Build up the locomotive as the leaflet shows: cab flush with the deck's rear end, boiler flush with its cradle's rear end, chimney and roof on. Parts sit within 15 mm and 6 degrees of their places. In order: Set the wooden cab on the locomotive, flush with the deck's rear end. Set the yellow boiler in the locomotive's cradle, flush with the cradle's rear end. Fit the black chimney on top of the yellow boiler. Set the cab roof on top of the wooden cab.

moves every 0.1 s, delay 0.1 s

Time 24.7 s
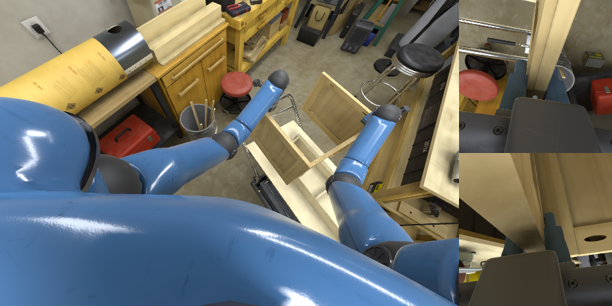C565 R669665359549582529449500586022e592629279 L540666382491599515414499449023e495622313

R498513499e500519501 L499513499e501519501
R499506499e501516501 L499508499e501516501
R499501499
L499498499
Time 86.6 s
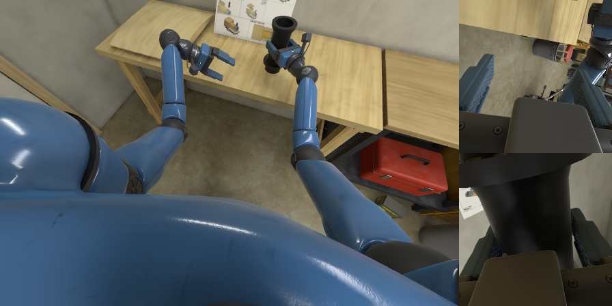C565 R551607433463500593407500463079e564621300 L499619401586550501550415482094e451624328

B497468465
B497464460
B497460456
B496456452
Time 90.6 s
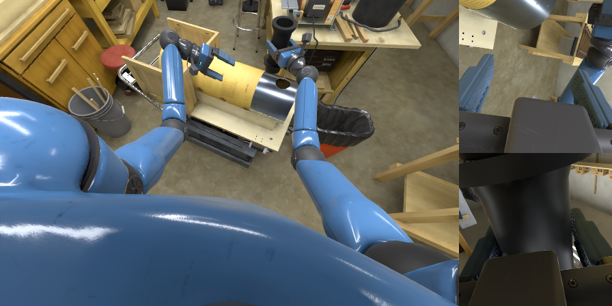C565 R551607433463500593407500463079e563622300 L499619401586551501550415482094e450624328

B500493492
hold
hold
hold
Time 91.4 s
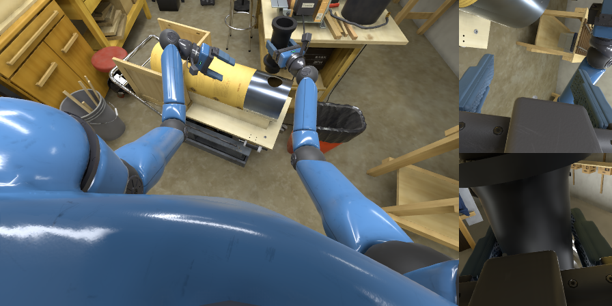C565 R551607433463500593407500463079e564621300 L499619401586551501550415482094e451624328

hold
R500500499
R502505499499500498500
R505513498499500495500
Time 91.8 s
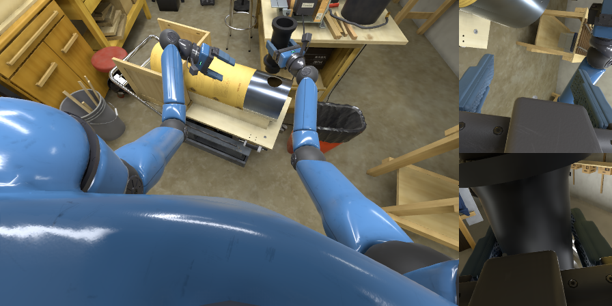C565 R551608433463500593407500463079e564622300 L499619401586551501550415482094e451624328

R507521498498500493500
R508526497497500493500
R506524498498500494500
R503519498
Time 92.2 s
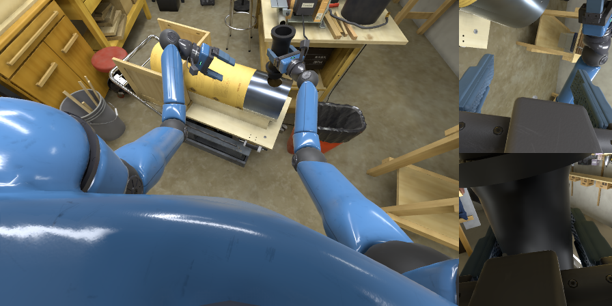C565 R554616432463507593407508463079e565623299 L499619401586551501550415482094e451624328

R501513499499500499500
R500510499
R499505500
R498502501
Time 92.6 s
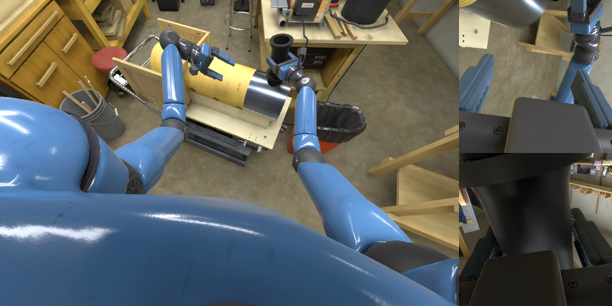C565 R555624432464509593408510463079e565623298 L499619401586551501550415482094e451624328

R497501501
R497501500501500501500
R500502499501500502500
R503504498501500503500
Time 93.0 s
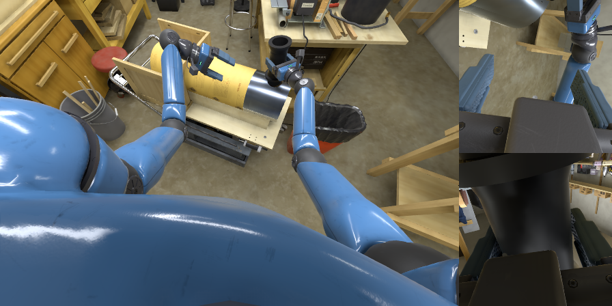C565 R554625433464508593408510463079e565623299 L499619401586551501550415482094e451624328

R505507496502500505500
R506508496503500507500
R506510496503500507500
R505511497502500505500
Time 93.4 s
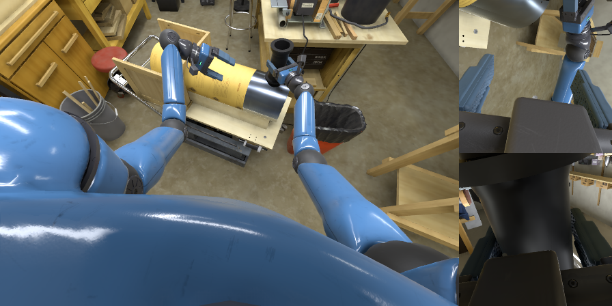C565 R556628432463503593407505463079e566624298 L499619401586551501550415482094e451624328

R503509498501500503500
R501506499500500502500
R500502499
hold
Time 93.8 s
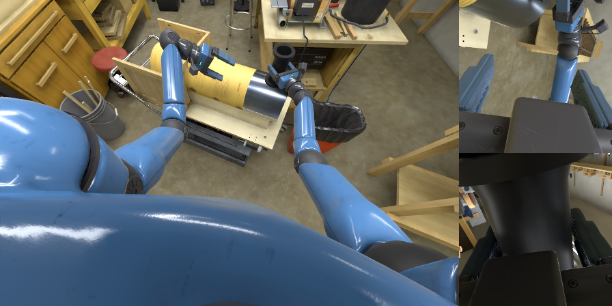C565 R558633431463499593407501463079e567624298 L499619401586551501550415482094e451624328

hold
hold
R500501499500500500515
hold
hold
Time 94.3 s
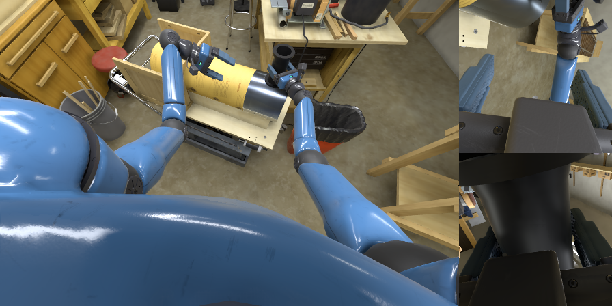C565 R558633431463499593407502463079e567624298 L499619401586551501550415482094e451624328

hold
hold
R500499500
R501499497
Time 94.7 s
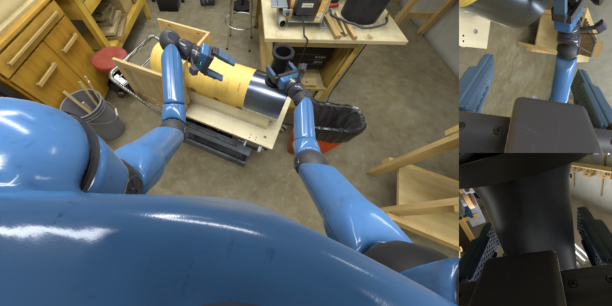C565 R558633431463499593407501463094e567624298 L499619401586551501550415482094e451624328

R503499492
R506500483
R510500474
R514500467500499499500 L499499501
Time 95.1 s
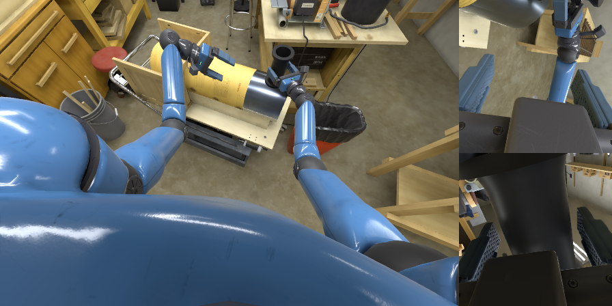C565 R560633425463499593407501463094e567628294 L499619401586551501550415482094e451624328

R516499464502497495500 L497500503500498499500
R518499467504495489500 L493501507499496497500
R519498472506492482500 L488502512499494495500
R520497477509488476500 L483502517499491493500
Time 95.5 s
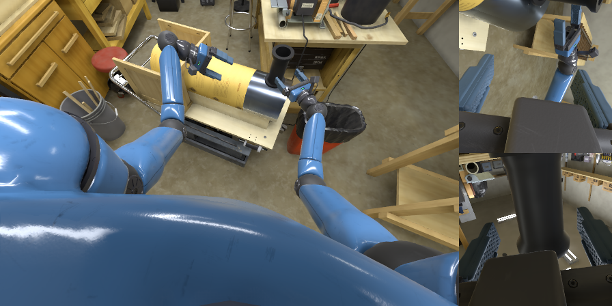C565 R567633411458500591410514459094e569637281 L497619403588548504548414485094e450624328

R522497479512486471500 L479503520499489491500
R523495479515484469500 L477504522498489491500
R524494476517483470500 L474504522498488491500
R525494472518483471500 L472503522499487491500
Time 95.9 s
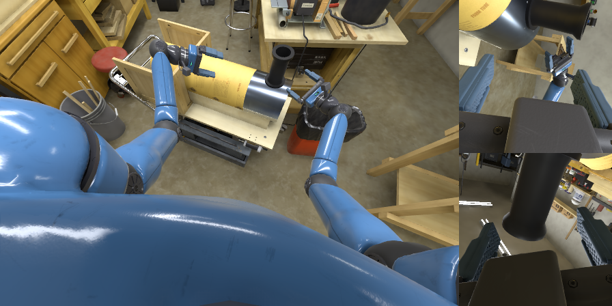C565 R577631401441506580437558449094e577635281 L487621413591536518538408494094e445625327

R525494469520483472500 L470505521499487492500
R526493465521482474500 L468505520498487492500
R527492462522481475500 L467506519498486491500
R527493462522482478500 L468506517499487492500
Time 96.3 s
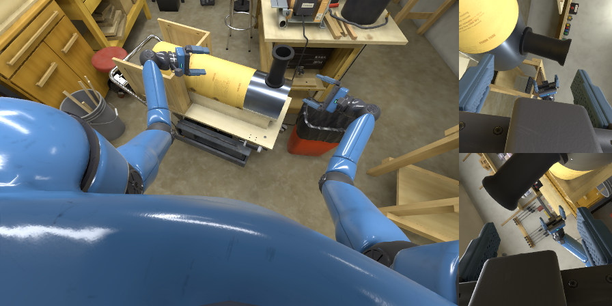C565 R589629386425512565481590462094e587631282 L473623422590525535525403503094e439625325

R524494465520484482500 L471505515499489494500
R518494471516487486500 L477504511499491495500
R512495480511490491500 L484503507499494496500
R507497489507494495500 L490502504499496498500
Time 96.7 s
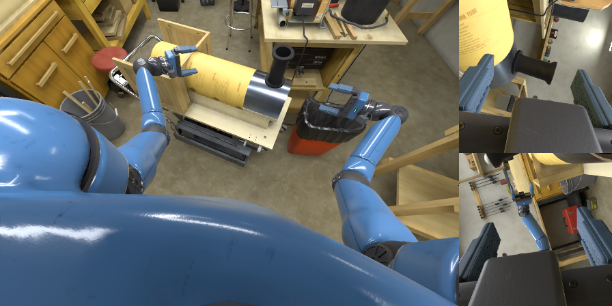C565 R598626372416516552511599488094e596627281 L462626428586517549515401508094e434626324

R503499496
hold
hold
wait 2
R499500501 L502500500
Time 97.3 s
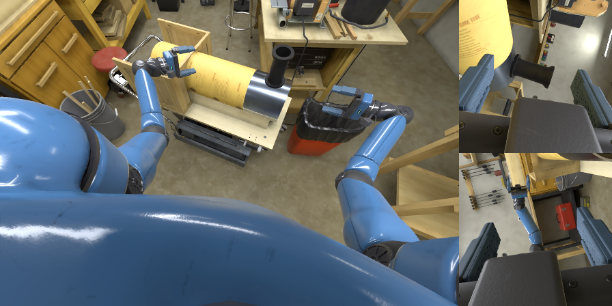C565 R600626370414516549514599492094e598626281 L460626429585517551514401509094e434626323

hold
hold
hold
B499501501
B497503504
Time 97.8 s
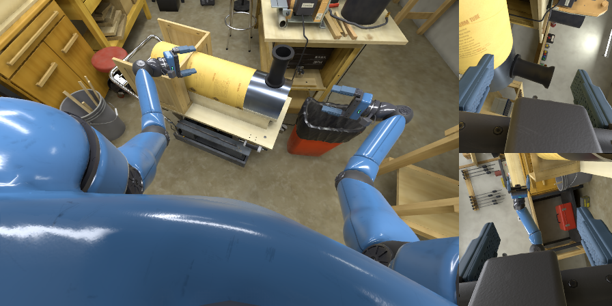C565 R599626370414516549514599492094e598626281 L461626429585517551514401509094e434626323

B494507509
B490511515
B486515520
B483518525
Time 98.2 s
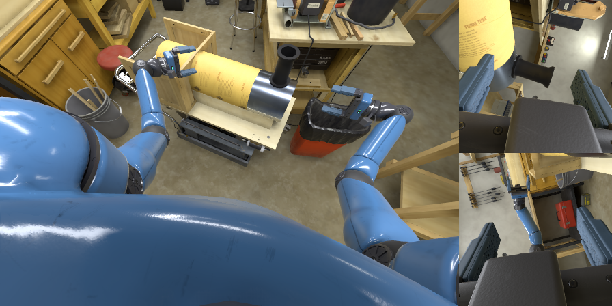C565 R599627370414516549514599492094e597626281 L460626429585517551514401509094e433626323

B480521529
B477523533
B474526537
B471529541
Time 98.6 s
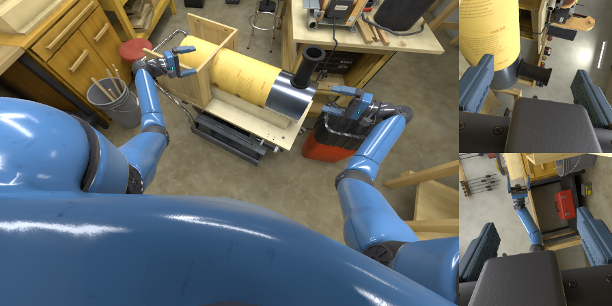C565 R599626370414516549514599492094e597626281 L461626429585517551514401509094e434626323

B468532545
B466534548
B464536551
B462537554
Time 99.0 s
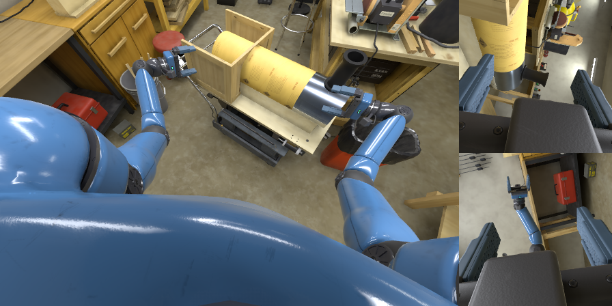C565 R599626370414516549514599492094e598626281 L461626429585517551514401509094e434626323

B460539556
B459540558
B458541559
B457542561
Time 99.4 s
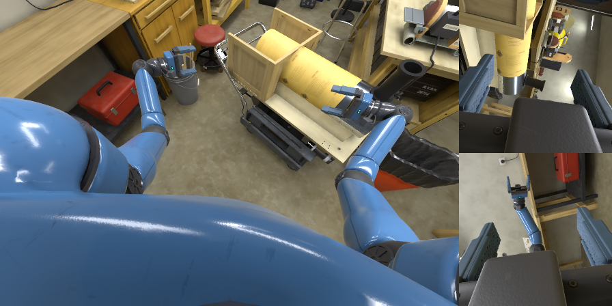C565 R599626370414516549514599492094e598626281 L461626429585517551514401509094e434626323

B457542561
B457542561
B456543561
B456543561
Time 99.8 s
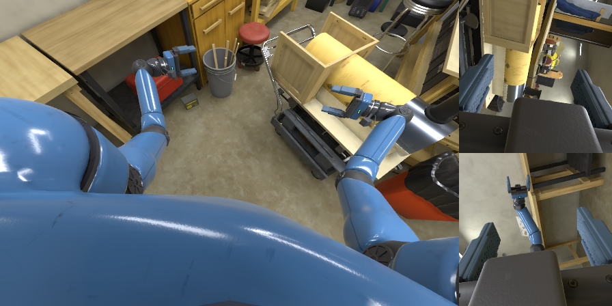C565 R599626370414516549514599492094e598626281 L461626429585517551514401509094e434626323

B457541560
B459540559
B460540557
B461538555
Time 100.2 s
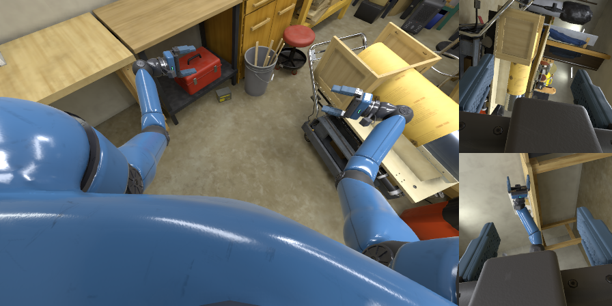C565 R600626370414516549514599492094e598626281 L461626429585517551514401509094e435626323

B463536552
B466534549
B468533546
B470530543
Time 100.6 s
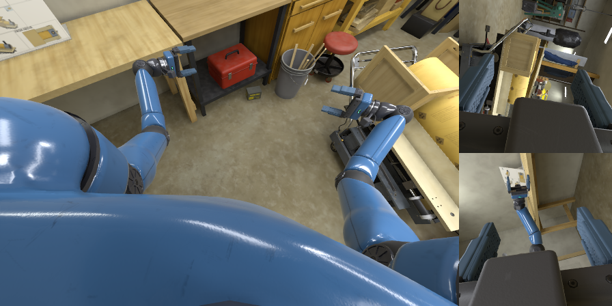C565 R600626370414516549514599492094e598626281 L461626429585516551514401509094e435626323

B473528539
B476525535
B479522531
B482518527
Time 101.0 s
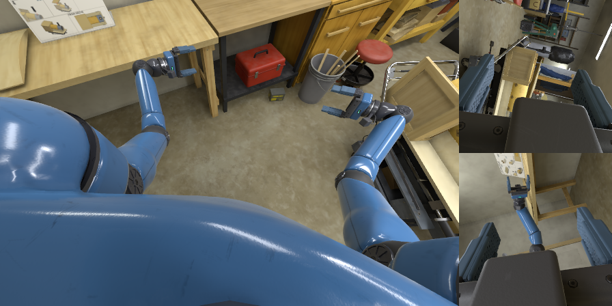C565 R600626370414516549514599492094e598626281 L461626429585516551514401509094e435626323

B485515521
B489512516
B492509512
B496505507
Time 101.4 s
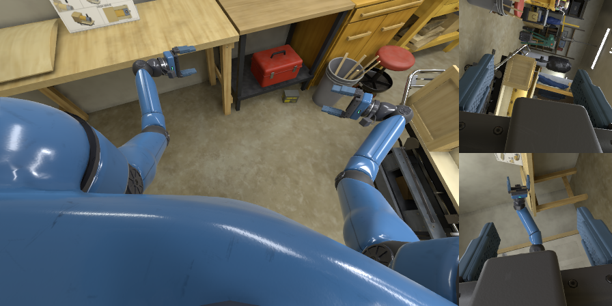C565 R600626370414516549514599492094e598626281 L461626429585516551514401509094e434626323

hold
hold
hold
hold
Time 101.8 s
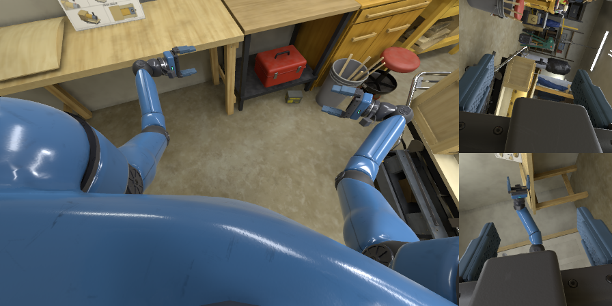C565 R599626370414516549514599492094e598626281 L461626429585517551514401509094e434626323

hold
hold
hold
hold
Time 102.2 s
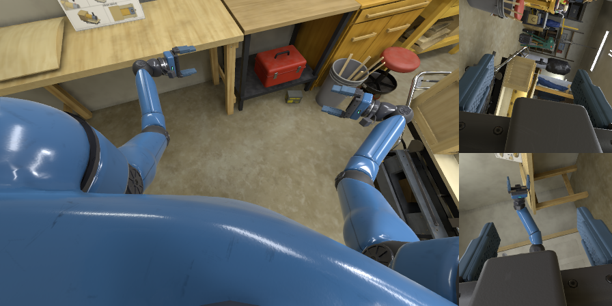C565 R600626370414516549514599492094e598626281 L461626429585517551514401509094e434626323

hold
B501502501
B502507504
B504514509
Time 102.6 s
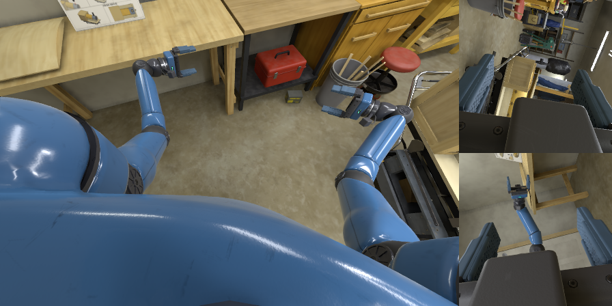C565 R599626370414516549514599492094e597626281 L461626429585517551514401509094e434626323

B505520513
B507526516
B509532520
B511538524
